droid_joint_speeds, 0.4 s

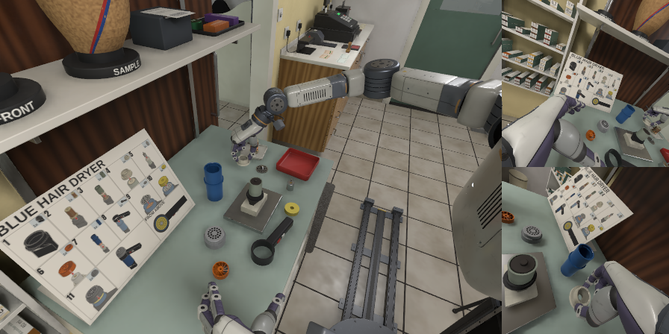R joints 81 37 -96 69 95 -40 -12, 690 -183 127, -1 1 -100, 76 65 0, 17, tips 15 25 124, 15 69 125, 7 45 63, -10 43 56, -22 41 51. L joints -13 27 28 131 68 -65 44, 449 275 233, 30 -82 -49, -94 -34 0, 96, tips 15 12 123, 21 -106 124, 4 -106 125, -13 -107 122, -28 -104 102. Torso joints 802. Base. Camera 364 458 688, 32 -70 -64, -90 -44 3

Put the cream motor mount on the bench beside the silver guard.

[-0.36, -0.32, 0.26, -0.90, 0.41, 0.00, -0.90, 0.98, 0.000, 0.000, 0.000, 0.000, 0.000, 0.000, 0.000, 0.000, 0.000, 0.000, 0.000, 0.000, 0.000, 0.000, 0.000, 0.00, 0.00, 0.01, 0.01, 0.00, -0.01, 0.01, 0.00, 0.000, 0.000, 0.000, 0.000, 0.000, 0.000, 0.000, 0.000, 0.000, 0.000, 0.000, 0.000, 0.000, 0.000, 0.000, -0.003, 0.000, 0.000, 0.000]
